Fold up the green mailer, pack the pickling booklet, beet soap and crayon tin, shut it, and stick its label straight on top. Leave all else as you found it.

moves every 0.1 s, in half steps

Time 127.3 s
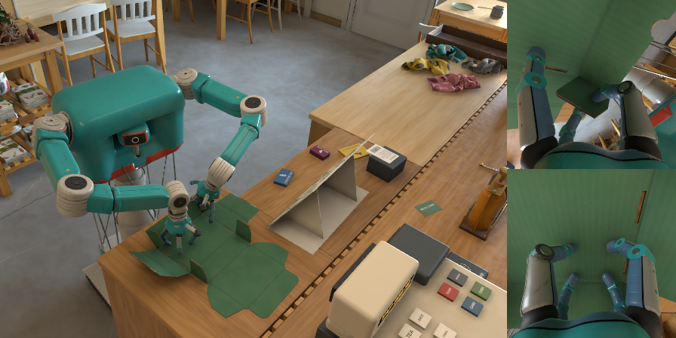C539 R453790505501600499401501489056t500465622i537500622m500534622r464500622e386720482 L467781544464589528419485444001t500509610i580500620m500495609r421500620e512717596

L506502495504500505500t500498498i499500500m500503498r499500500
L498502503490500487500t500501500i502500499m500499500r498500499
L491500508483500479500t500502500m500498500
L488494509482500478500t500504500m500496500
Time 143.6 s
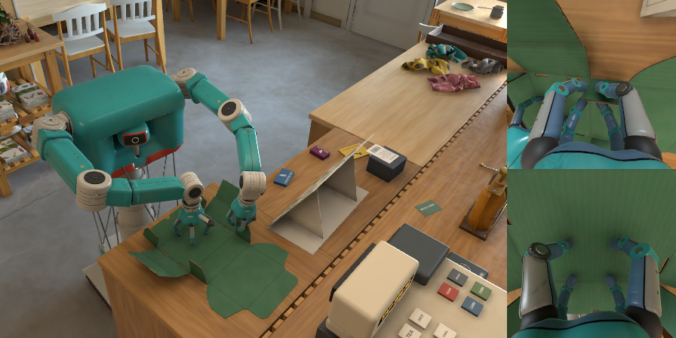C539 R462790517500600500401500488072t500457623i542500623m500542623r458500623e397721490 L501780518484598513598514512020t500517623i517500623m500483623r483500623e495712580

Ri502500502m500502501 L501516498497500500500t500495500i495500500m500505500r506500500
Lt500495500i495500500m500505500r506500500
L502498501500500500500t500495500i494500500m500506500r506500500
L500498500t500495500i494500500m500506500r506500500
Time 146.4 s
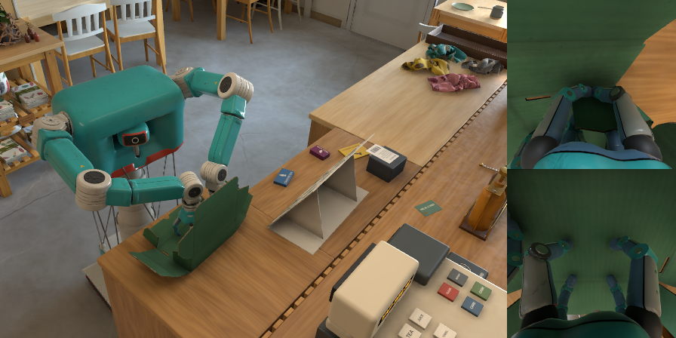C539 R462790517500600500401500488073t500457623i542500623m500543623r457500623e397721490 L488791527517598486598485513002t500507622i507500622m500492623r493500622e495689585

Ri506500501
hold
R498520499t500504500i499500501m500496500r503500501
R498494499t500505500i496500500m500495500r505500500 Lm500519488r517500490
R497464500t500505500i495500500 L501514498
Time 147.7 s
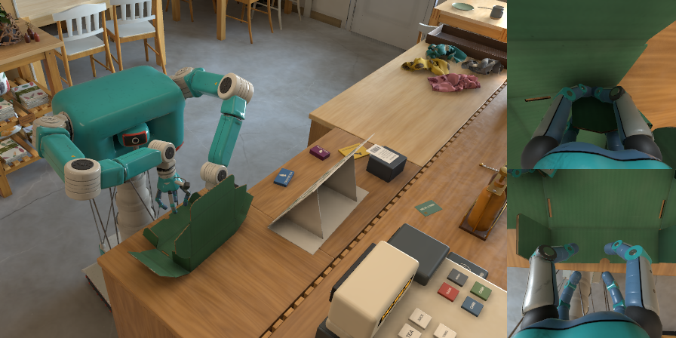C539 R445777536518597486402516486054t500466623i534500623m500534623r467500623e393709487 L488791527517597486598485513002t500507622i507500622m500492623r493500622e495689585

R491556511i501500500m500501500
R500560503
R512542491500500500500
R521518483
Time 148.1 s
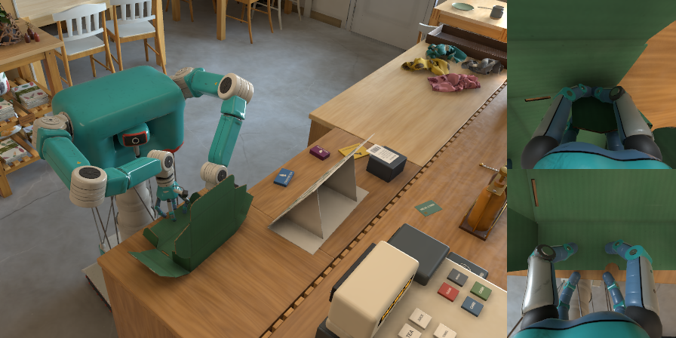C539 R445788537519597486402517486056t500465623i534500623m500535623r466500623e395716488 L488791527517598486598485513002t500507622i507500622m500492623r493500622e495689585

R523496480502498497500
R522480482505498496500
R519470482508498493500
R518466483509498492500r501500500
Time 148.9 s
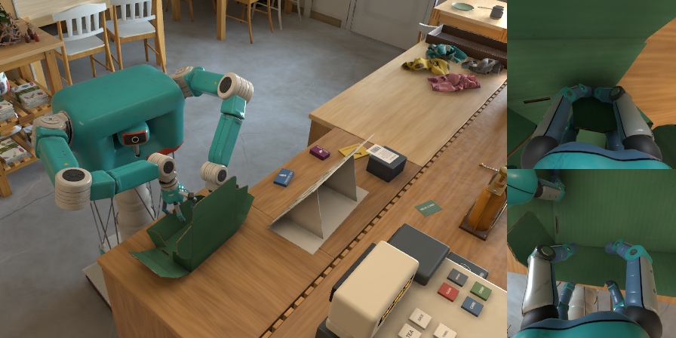C539 R454779530530595501406530484057t500465623i535500623m500535623r462500624e385714482 L488791527517597486598485513002t500507622i507500622m500492623r493500622e495689585

R533488470517496485500r506500499
R532492472511496489500r506500499 L500516503
R522494482508498493500m500498500r506500499
Rm500497500r506500499
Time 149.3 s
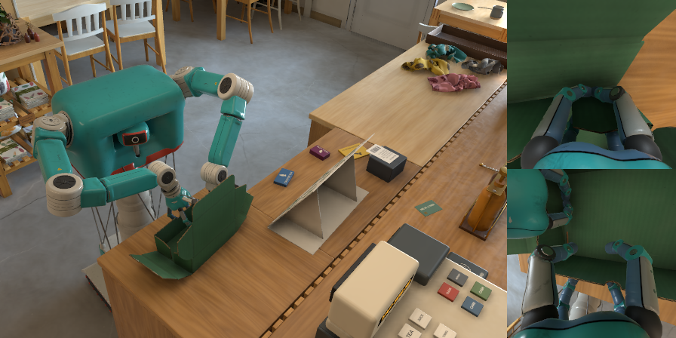C539 R459778526536593511409538484059t500465623i535500623m500537623r464500624e381717479 L488791526517597486598485513002t500507622i507500622m500492623r493500622e495689585

Rm500496500
Rm500495500
R504498498
R506498495500498500500m500495499
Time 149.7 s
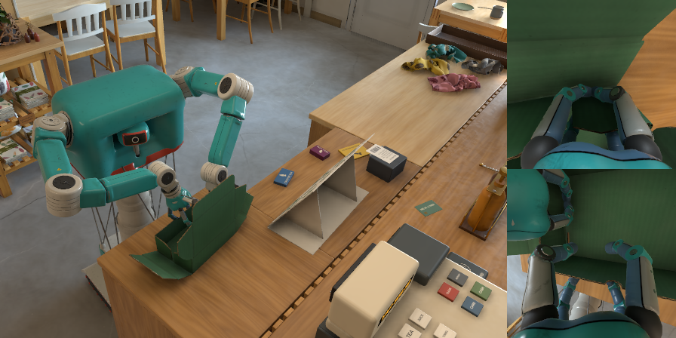C539 R459778526537592511409538485058t500465623i535500623m500537624r465500624e381717479 L488791526517597486598485513002t500507622i507500622m500492623r493500622e495689585

R506498492500496500500m500494499
R506498492
Rr504500499
Rm500493499
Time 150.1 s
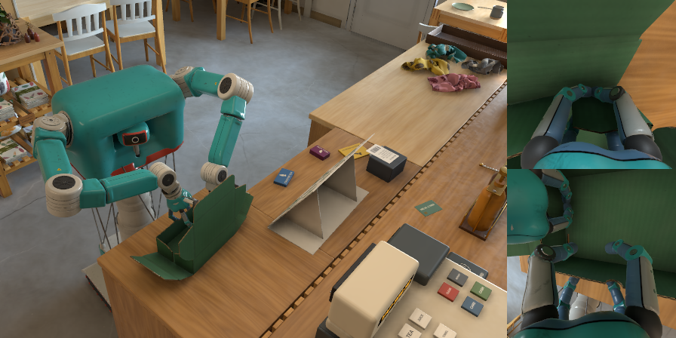C539 R460778524536593512409538483058t500465623i535500623m500537623r466500623e381717479 L488792526517597486598485513002t500507622i507500622m500492623r493500622e495689585

R503498500
Rr503500499 L499514504502502501500
Rm500492499 L498514503496502492500
L496514505491500483500e475494486
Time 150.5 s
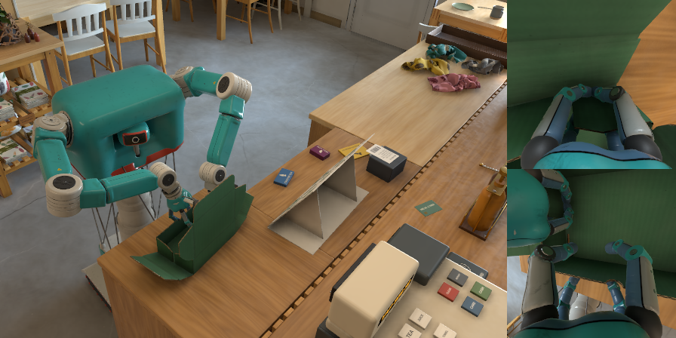C539 R460778525536593512409538483057t500465623i535500623m500536623r467500623e381717479 L488792527522596483597480513002t500507622i507500622m500492623r493500622e493688584

Rr502500499 L496516505486500479500e478500486
Rm500492498 L496516505486500479500e487510487
L496516505486502479500m500518488r519500488e494518488
Rr501500499 L496516505486502479500e503528490
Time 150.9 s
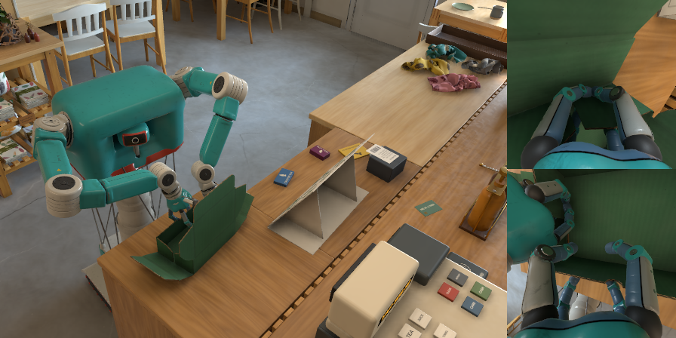C539 R460778524536593512409538483056t500465623i535500623m500535623r467500622e381717479 L488792527537589472593467516002t500508622i507500622m500493622r493500623e490687583

Rr501500500 L496518505484502478500e533556500
L496518505486500479500e557584511
Rr500500501 L499516504491500485500e543568510
L500516503e514536501
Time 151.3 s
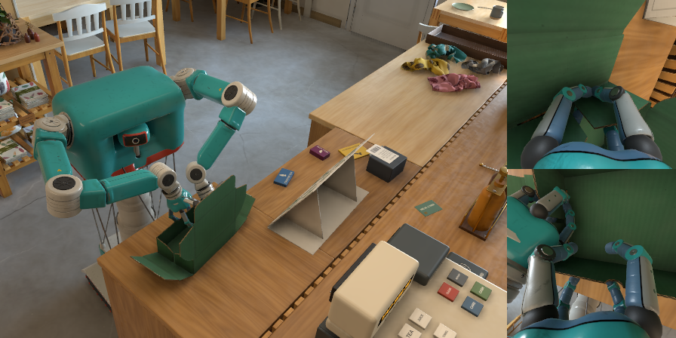C539 R460778524536593512409538483056t500465623i535500623m500535623r467500623e380718479 L488791527547581465588457519002t500508623i507500622m500493622r493500623e498697585

Rr499500500
hold
hold
L500518503498500493500e513538500
L499518504493500487500e525564504
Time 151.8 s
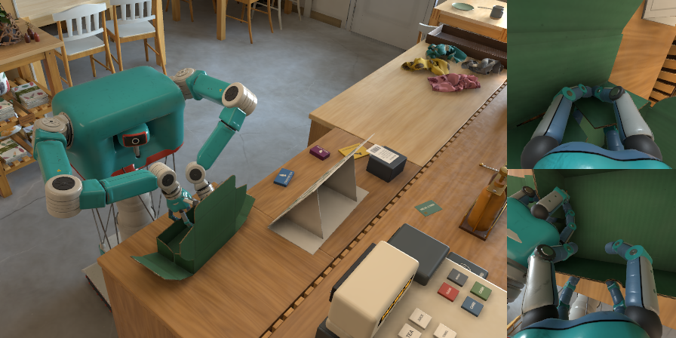C539 R460778524536592512409538483056t500465623i535500623m500535623r466500623e380718479 L488791527548580464587456520002t500508623i507500622m500493622r493500623e499700585

Le519550505
L500516503496500495500
Rm500492499
hold
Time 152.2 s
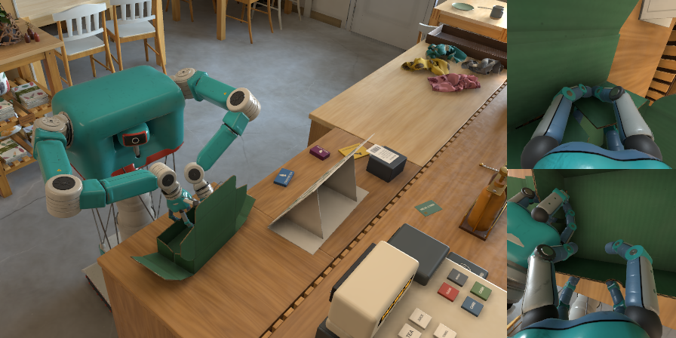C539 R460778524536593512409538483056t500465623i535500623m500535623r466500623e380717479 L488791527550578463587455521002t500508623i507500622m500493622r493500623e502704587

R503492500t500496500i505500500m500497499r495500500
R503466500t500487500i513500500m500507500r487500500
R499440494t500485500i516500500m500513500r484500500
R486434469503498500500i512500500m500515500
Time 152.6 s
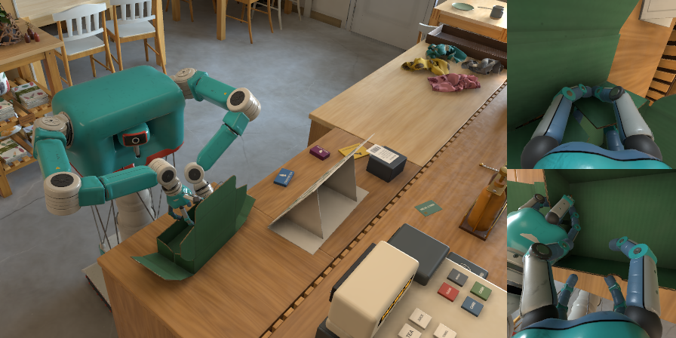C539 R460772524537592511409538483072t500455623i544500623m500540623r456500623e380714479 L488791527550578462587455521002t500508623i507500622m500493622r493500623e502704587

R468446440504498501500m500512500r493500500
R451456409509498502500m500506500
R444464393512496501500e406488475
R439470387512496501500
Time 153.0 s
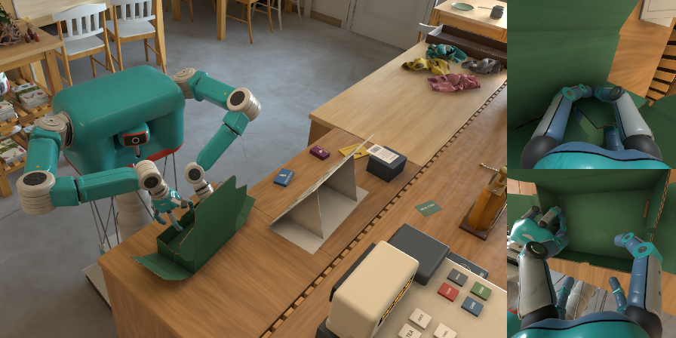C539 R451762506535592517409538484088t500450623i550500623m500551623r450500623e364710474 L488791527550578462587455521002t500508623i507500622m500493622r493500623e502704587

R440472385509498502500
R438476384512498501500
R439480387513496500500
R439500392518496493500
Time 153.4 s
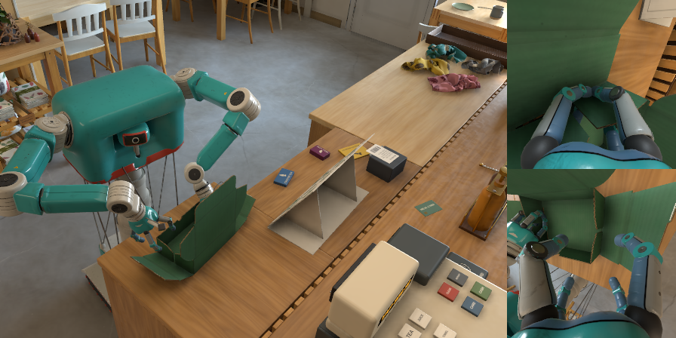C539 R439757482535590526409539485088t500450623i550500623m500551623r450500623e347711472 L488791527550578462587455521002t500508623i507500622m500493622r493500623e502704587

R440522395524494486500
R440542398527494481500
R445550404529494479500
R460558434522496484500
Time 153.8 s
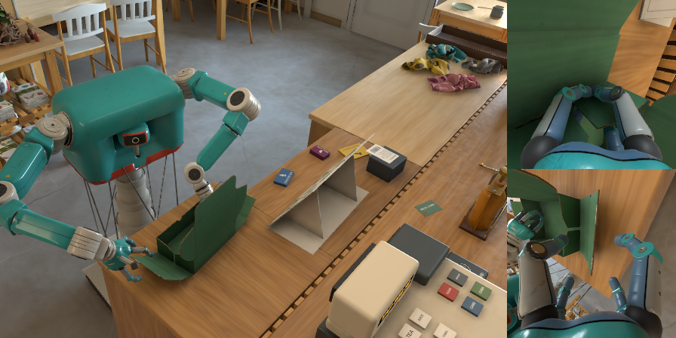C539 R426764460544578544415552491088t500450623i550500623m500551623r450500623e340721472 L488791527550578462587455521002t500508623i507500622m500493622r493500623e502704587

R478558463512498491500
R489536484504500495500
R498512496501500498500
hold
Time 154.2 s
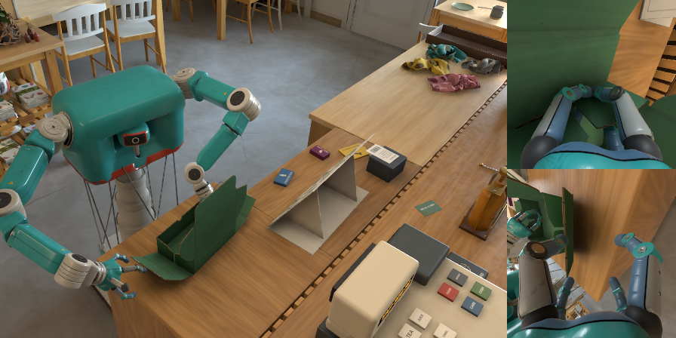C539 R424773455547573549418557494088t500450623i550500623m500551623r450500623e341727472 L488791527550578462587455521002t500508623i507500622m500493622r493500623e502704587

hold
hold
hold
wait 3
R500520503
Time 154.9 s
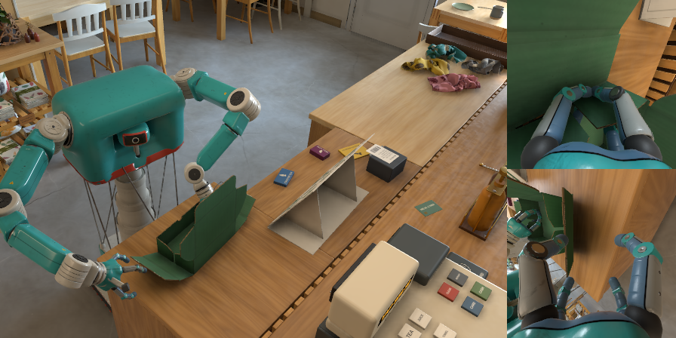C539 R424773455547573549418557494088t500450623i550500623m500551623r450500623e341727472 L488791527550578462587455521002t500508623i507500622m500493622r493500623e502704587

R504540505
R514540521
R527522536
R533502546
